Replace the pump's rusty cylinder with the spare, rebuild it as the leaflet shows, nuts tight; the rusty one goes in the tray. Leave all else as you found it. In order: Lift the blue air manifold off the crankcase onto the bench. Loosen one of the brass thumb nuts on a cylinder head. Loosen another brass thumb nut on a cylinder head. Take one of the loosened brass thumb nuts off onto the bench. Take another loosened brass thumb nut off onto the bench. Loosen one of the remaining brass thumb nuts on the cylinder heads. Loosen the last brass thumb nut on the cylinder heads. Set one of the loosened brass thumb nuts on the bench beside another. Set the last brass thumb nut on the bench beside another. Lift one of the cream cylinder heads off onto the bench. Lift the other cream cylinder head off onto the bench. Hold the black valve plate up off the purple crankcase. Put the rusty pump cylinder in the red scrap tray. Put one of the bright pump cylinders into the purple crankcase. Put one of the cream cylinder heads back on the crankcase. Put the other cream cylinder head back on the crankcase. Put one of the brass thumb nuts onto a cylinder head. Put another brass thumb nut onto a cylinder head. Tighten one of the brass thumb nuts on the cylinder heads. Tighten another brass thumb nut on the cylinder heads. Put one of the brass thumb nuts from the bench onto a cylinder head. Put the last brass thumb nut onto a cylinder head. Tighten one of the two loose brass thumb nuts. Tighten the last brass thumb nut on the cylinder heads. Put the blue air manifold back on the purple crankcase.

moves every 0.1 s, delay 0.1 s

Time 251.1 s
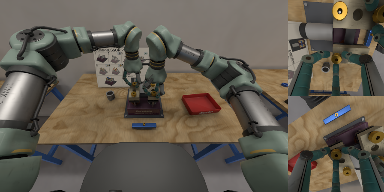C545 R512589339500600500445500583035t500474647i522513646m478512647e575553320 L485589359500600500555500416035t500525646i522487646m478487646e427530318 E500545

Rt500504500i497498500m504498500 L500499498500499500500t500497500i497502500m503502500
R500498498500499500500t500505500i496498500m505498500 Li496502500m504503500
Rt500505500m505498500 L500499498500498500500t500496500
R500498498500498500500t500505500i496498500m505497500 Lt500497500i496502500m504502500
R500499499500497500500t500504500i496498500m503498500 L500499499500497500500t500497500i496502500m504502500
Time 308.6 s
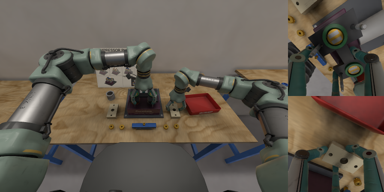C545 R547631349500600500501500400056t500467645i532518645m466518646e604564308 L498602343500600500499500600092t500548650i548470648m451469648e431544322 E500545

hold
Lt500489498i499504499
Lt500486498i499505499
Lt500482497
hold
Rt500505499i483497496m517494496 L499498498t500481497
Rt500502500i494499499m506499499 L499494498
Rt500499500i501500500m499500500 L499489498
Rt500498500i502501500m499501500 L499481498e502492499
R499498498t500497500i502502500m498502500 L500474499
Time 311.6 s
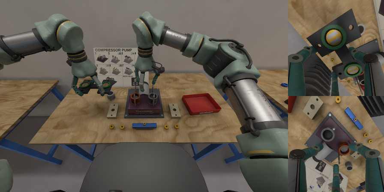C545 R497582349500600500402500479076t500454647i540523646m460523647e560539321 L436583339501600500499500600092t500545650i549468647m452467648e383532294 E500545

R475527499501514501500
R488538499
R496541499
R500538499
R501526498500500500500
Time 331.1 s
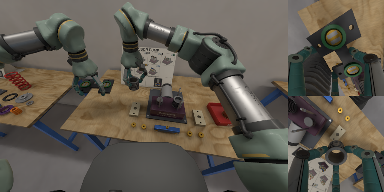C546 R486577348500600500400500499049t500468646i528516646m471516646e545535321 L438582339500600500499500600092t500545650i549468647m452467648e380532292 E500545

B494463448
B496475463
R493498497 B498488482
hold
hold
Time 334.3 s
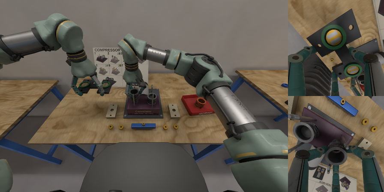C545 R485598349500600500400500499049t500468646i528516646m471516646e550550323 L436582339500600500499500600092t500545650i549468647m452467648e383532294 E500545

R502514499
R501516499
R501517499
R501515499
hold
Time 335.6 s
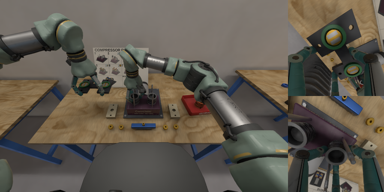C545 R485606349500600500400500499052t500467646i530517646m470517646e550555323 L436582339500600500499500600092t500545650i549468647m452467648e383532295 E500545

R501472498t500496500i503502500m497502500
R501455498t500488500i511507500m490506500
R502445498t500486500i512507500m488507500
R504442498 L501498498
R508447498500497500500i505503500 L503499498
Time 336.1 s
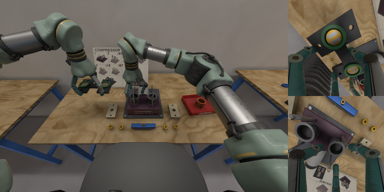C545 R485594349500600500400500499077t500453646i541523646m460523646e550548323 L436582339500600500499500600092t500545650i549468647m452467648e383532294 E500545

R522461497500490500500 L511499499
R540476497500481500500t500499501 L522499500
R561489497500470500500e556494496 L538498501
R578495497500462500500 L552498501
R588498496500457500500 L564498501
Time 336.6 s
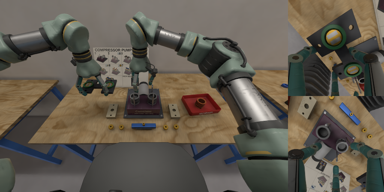C545 R497582348500600501402500479084t500450647i544525646m457525646e559538321 L443583340500600500499500600092t500545650i549468647m452467648e386532297 E500545

R591500496500454500500 L571499501
R587507495500453500500 L576499501
R579517495500453499500 L578499502
R565536496500453499500 L578499501
R552555497500454499500 L576499502
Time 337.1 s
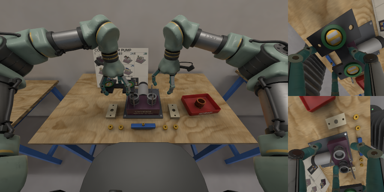C545 R529585347499600501431500427085t500450647i544525646m456525646e588537314 L469583341500600500499500600092t500545650i549468647m452467648e404531310 E500545

R540571498500454499500 L570499501
R533577498500455499500 L562501501
R526573497500459500500 L549504500
R520564497500466500500 L535507500
R513553497500476500500 L520506499
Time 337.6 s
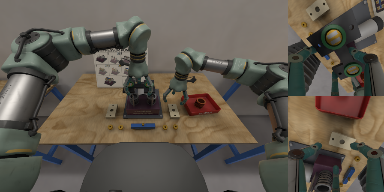C546 R543611347500600500483500401085t500450647i544525646m456525646e601549308 L494584342500600500499500600092t500545650i549468647m452467648e426531318 E500545

R507542498
R503527498501493500500
R501514499 L500498499
hold
hold
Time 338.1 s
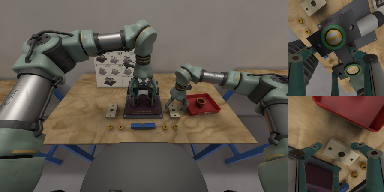C545 R546625347499600500500500400085t500450647i544525646m456525646e604558307 L498586342500600500499500600092t500545650i549468647m452467648e431533319 E500545

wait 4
R498498499 L498497498
R497498499 L497497498
hold
L497498498
hold
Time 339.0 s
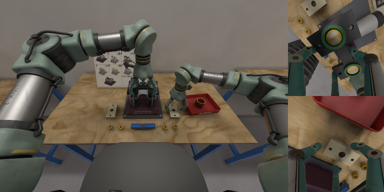C545 R546625347499600500500500400085t500450647i544525646m456525646e604558307 L497586342500600500499500600092t500545650i549468647m452467648e431532319 E500545

hold
hold
R500508499t500501500i498499501m502499501 L499500500
R500516499499501499500t500510500i491495501m509495501 L498503500
R500519499t500512499i489494500m511494500 L498506500
R499515499t500512500i490494500m511494500 L498507500
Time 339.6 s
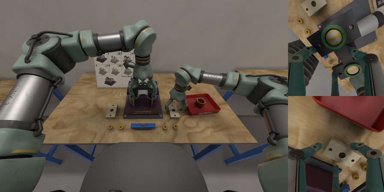C545 R546627347499600500500500400080t500452647i542524647m459523647e604559307 L497587342500600500499500600092t500545650i549468647m452467648e430533319 E500545

R499509499t500502499i497498499m503499499 L499508499
Rt500505499i492496498m508496498 L499509499
Rt500511497i484492495m516491495 L499513499
Rt500515496i479489493m521489493 L499518499
L499524499
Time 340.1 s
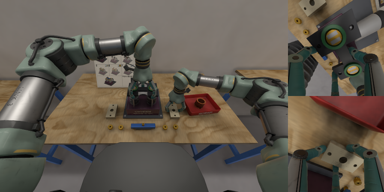C545 R546631347500600499499499400060t500464646i534518646m466518646e603562308 L497591342500600500499500600092t500545650i549468647m452467648e430536320 E500545

L499526498
L499524498
L499519498
R500497498i480491494 L499511499
R500494498
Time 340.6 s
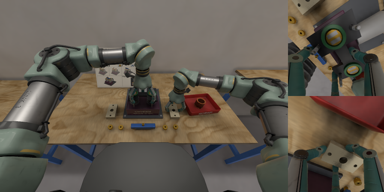C545 R546631347500600499499499400058t500465646i533517646m467518646e603562308 L497601342500600500499500600092t500545650i549468647m452467648e429542321 E500545

R500485498
R499474499
R499463500
R500454500
R501448500
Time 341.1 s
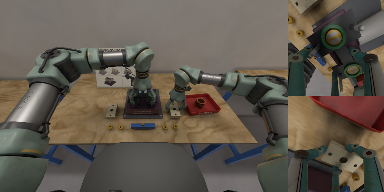C545 R546626347500600500499500400057t500465645i533517646m467517646e604558307 L497602342500600500499500600092t500545650i549467647m452467648e429543321 E500545

R503442500i480492494m521492494
R504435501500499500500
R505428502
R505426502
R505428502t500510497i479493493m521491493
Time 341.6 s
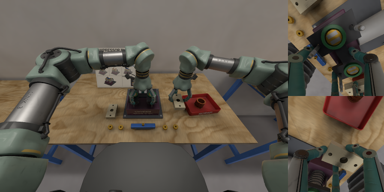C545 R548605348500600500500500400057t500466645i533517646m467518646e604545306 L497602342500600500499500600092t500545650i549467647m452467648e429543321 E500545

R504440501
R503453500
R501470499
hold
hold
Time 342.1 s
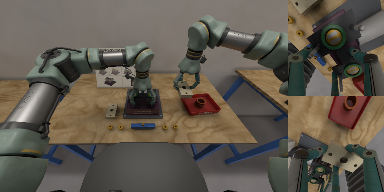C545 R549583349500600500500500400057t500466645i533518646m467518646e603532304 L497602342500600501499499600092t500545650i549467647m452467648e429543321 E500545

Ri479493493m522492493
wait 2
R499497499 L499499499t500495499i499504500m502505500
Lt500499500i500501500m500500501
L499498499t500501500i501499500m499499500
Lt500502500i503498500m497499500
Ri478494493m523493493 L499498498499500501500t500503499i504498500m496499500
R499499499 L499496498t500510498i509497500m490497500
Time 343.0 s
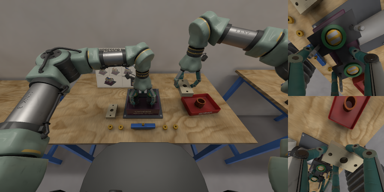C545 R550582349500600500500500400057t500466645i533518646m467518646e603531304 L497602342500600501499499600096t500547650i550466647m451465648e429543321 E500545

R497499499 L499487498t500516497i509498500m486496499
R494499499 L499474499t500512498i505501500m490498499
R489498500 L500460499t500505499i499503500m496501499
R483498500 L498451499t500499500i496504500m502503499
R476498502 L492454499i495504500m504503499
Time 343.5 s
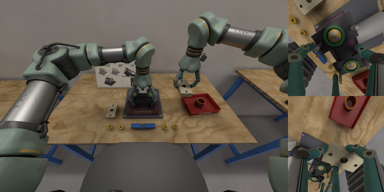C545 R548582349500600500500500400057t500467645i533518646m467519646e602531304 L497597342499600500499500600119t500562647i558465647m437463648e430539321 E500545

R470498503 L481463500i495504500m505503499
R464498504 L463476502m505503500e471490491
R460498504 L446487504i498501500m505503500
R456498505 L431494505m505503500
R454498505 L422499506
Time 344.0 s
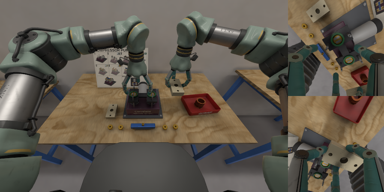C545 R538582351500600500500500400057t500467645i533518646m467519646e594531309 L488583343499600500499500600108t500561647i552470647m444467647e423531317 E500545

R454498505 L422509505
R455498504 L428521505m501501500
R459498504t500508498i477494493m524493492 L441540504
R463499503 L453556503
R470500503 L463569502
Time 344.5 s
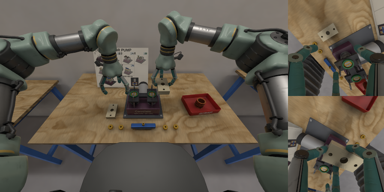C545 R521582353500600500500500400057t500467645i533519646m467519646e580530315 L461588346500600500499500600105t500560647i552470647m448470647e401534309 E500545

R476502502 L469573501
R482504501 L474568501
R486505500 L479559500
R492504500 L486548499501500500500
L492538499
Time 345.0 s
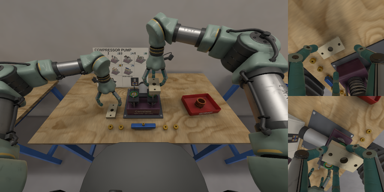C545 R512583354500600500500500400057t500467645i533519646m467519646e571531318 L449614347500600499499501600105t500560647i552470647m448470647e392550306 E500545

Ri476494492m524494492 L497525499
hold
Rt500507498i477494493m523494493
Ri477495493
hold
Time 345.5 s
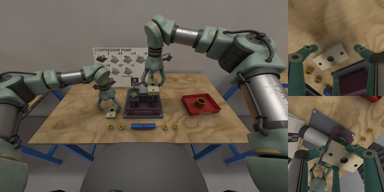C545 R510584355500600500500500400057t500467645i533519646m467519646e570532318 L447625347500600500499500600105t500560647i552470647m448470647e390556306 E500545

Ri477494492m524493492
Rm524494492
hold
R502498498 L502498499
R503499498
L503498499
hold
Rt500506498i476494492
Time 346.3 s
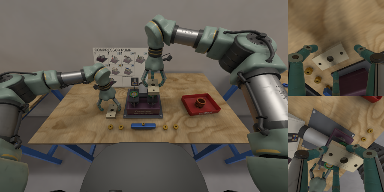C545 R511585355500600500500500400057t500467645i533519646m467519646e571532318 L447625347500600500499500600105t500560647i552470647m448470647e391556306 E500545

hold
hold
R500499499500501500500i477495493 L500504498t500493500i494504500m506504500
R500501499t500506499 L501509498500499500500t500489500i490506500m510506500
R500504499i476495492 L501512498i490506500m510506500
R500507499 L501512499t500493499i490506500m510506500
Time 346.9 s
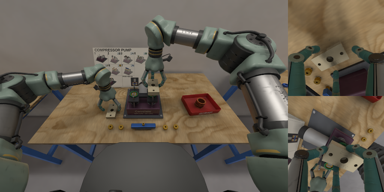C545 R511585355500600500499500400057t500467645i533519646m467519646e571532318 L447626347500600500499500600089t500552647i546474647m454474647e391557306 E500545

R500508498 L501510499i490506500m510506500
R501510498 L500509499t500496500i490506500m510506500
R501513498e500516504 L500507499t500490500i491505500m509505500
R501517499m524494492e501519504 L500505499t500488500i495503500m505503500
R501519499t500505498e500519504 L501503499t500495500i498500500m502500500
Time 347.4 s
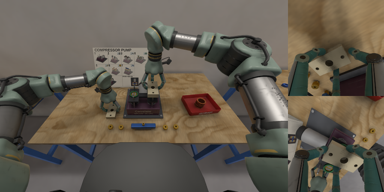C545 R511590355500600500499500400057t500467646i533519646m467519646e571535319 L447630347500600500498500600064t500542647i534481647m465481647e391560306 E500545

R501517499e500515503 L501502499t500500499i493503498m508503498
R500511499e499510502 Lt500496498i485507495m515508495
Rt500505499e499505501 Lt500488496i478512492m523512492
Rm524495492 Li478511492m523511492
Ri477495493
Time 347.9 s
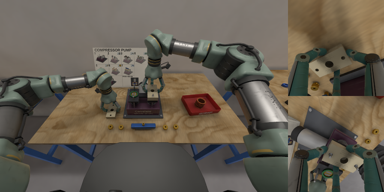C545 R511595355500600500499500400057t500467645i533519646m467519646e572540320 L447631347500600500498500600058t500537645i533484646m467484646e391560306 E500545

Li478509493m522509493
R501499498
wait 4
L500497499
L500494499
L500485499
L501475499
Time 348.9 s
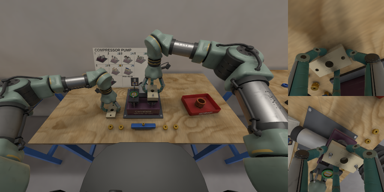C545 R511595355500600500499500400057t500467646i533519646m467519646e572540320 L447631347500600500498500600058t500537645i533484646m467484646e391560306 E500545

L502463499
Rt500504499 L502454499i478508493m523508493
L502447500
L503443500
L504435501500501500500
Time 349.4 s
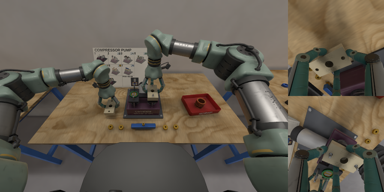C545 R511595354500600500499500400057t500467646i533519646m467519646e572540320 L447619347500600500498500600058t500537645i533484646m467484646e391553306 E500545

L505429501
L506425502
L506428501
L505440500
L504454500
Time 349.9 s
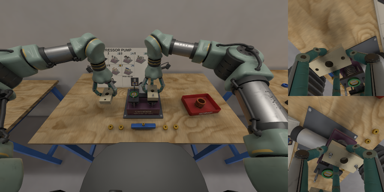C545 R511595354500600500499500400057t500467646i533519646m467519646e572540320 L449594348500600501499499600058t500537645i533484646m467483646e393538305 E500545

Ri476495492 L502471499i477508493m523508492
hold
L501492499
Ri477495493
hold
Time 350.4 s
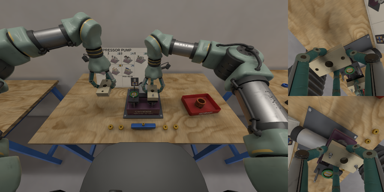C545 R511595354500600500499500400057t500467646i533519646m467519646e572540320 L449582348500600500499500600058t500537645i533484646m467483646e395531304 E500545

hold
R501499499t500503499i482496495m519496495 Lt500490498i476507492
Rt500501500i494499499m507499499
R501498499t500499500i501500500m499500500
R501496499t500498500i502501500m498501500 L502498499
R501486499t500497500i502502500m498502500 L507498499
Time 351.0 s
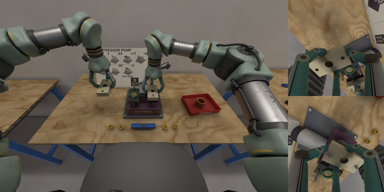C545 R511595355500600500499500400060t500465646i534520646m465520646e572540320 L449582349500600500499500600058t500537645i533483646m467483646e395530304 E500545

R501474498t500496500i503502500m497502500 L514498500
R503465494t500491500i505504500m494504500 L519498501
R505464487i504502500m495503500 L523498502
R512473473t500494500m498501500 L529498503
R519484458 L535498504
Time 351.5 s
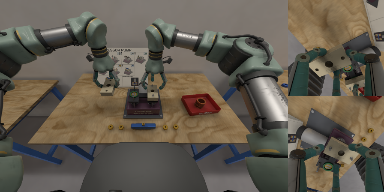C545 R511586353500600500499500400075t500456646i539523646m460523646e572534318 L455582349500600500499500600058t500537645i533483646m467483646e398530306 E500545

R527493442t500498501 L541498504
R532498431 L543498504
R533508428 L543498504m524507492
R531520432 L540498504
R524541445 L538498504
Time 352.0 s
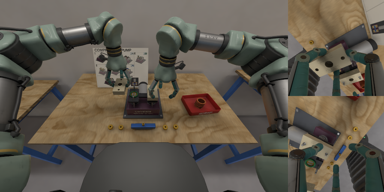C545 R521584331500600500499500400076t500454647i540523646m460523646e586533314 L469582351500600500499500600058t500537645i533483646m467483646e409530312 E500545

R518558459 L535499504
R512572470499499500500 L529501503
R510577476 L522504502
R507571480 L516505501
R506562483 L512506500
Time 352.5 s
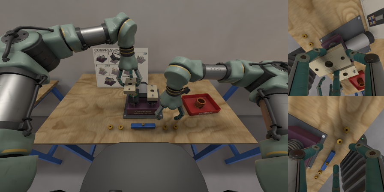C545 R527608317500600500500500400076t500454647i540523646m460523646e596548312 L481583353500600500499500600058t500536645i533483646m467483646e421530316 E500545

R503550488 L507504499500499499500
R502540492 L504502499
R500526496
L500498499500500500500
hold
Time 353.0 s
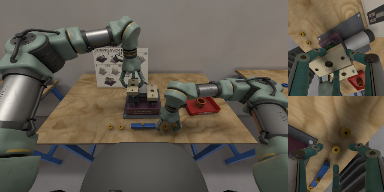C545 R529625314500600500500500400076t500454647i540523646m460523646e598562311 L484585354500600500498500600058t500536645i533483646m467483646e423532317 E500545

hold
R500499499
hold
Lt500491498i475507492m524507492
hold
R499499499
R498499500 L498499498
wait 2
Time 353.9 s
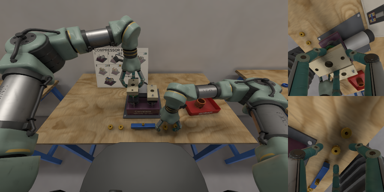C545 R529626314500600500500500400076t500454647i540523646m460523646e598563311 L484585354500600500498500600058t500536645i533483646m467483646e423531317 E500545

L499498499
hold
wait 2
R500498499t500508500i493496500m507496500 L500500499
Rt500512500i490494500m510494500 L501502499
R500497499t500512500i490494501m510494501 L501505499500501500500
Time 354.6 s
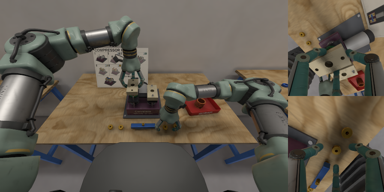C545 R528626314500600500500500400074t500455647i539522646m461523646e598563311 L483585354500600500498500600058t500536645i533483646m467483646e423531317 E500545

Rt500501500i499499500m501499500 L500507499
Rt500506498i493496498m507496498 L500508498
Rt500504500i497498500m503498500 L499510498
Rt500506499i494496499m506496499 L499513498
Rt500510497i488493496m512493496 L499517498
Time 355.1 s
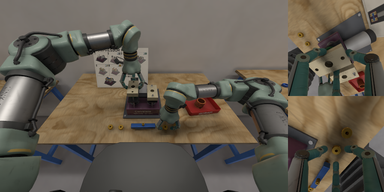C545 R528626314500600500500500400049t500468646i528516646m472516646e598563311 L484588354500600500499500600058t500536645i533483646m467483646e423533318 E500545

Rt500502500i498499500m502499500 L500519499
Rt500497501i503502501m498502501 L500517499
Ri506504503 L500511499
Rt500497501m497502501
hold
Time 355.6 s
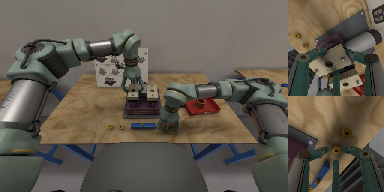C545 R528626314500600500500500400043t500470646i526515646m475515646e598563311 L484595354500600500499500600058t500536645i533483646m467483646e422538319 E500545

hold
Lt500494499i482507495m518507495
Lt500498500i493502499m507502499
Lt500501500i501500500m499500500
L499497499t500502500i502498500m498499500
L499489499t500503500i502498500m498498500
L499479499t500504500i503498500m497497500
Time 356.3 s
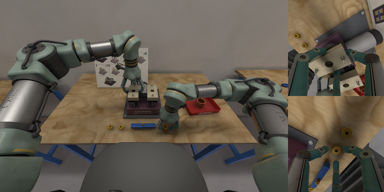C545 R528626314500600500500500400046t500469647i527516647m474515646e598563311 L484596354500600500499500600062t500539646i535482647m465482647e422538319 E500545

L499472499t500506500i505496500m495495500
L500471498i504496500
L500478498m498497500
Lt500502501
hold
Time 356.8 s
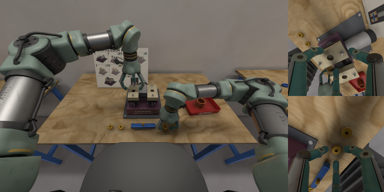C545 R528626314500600500500500400046t500469647i527516647m474515646e598563311 L484587354500600500499500600075t500545646i540478647m460477647e423533318 E500545

hold
L499498499
hold
L499497498t500495500i496502500m504502500
L496493492t500488500i489506500m510506500
L493489484t500488500m510506500
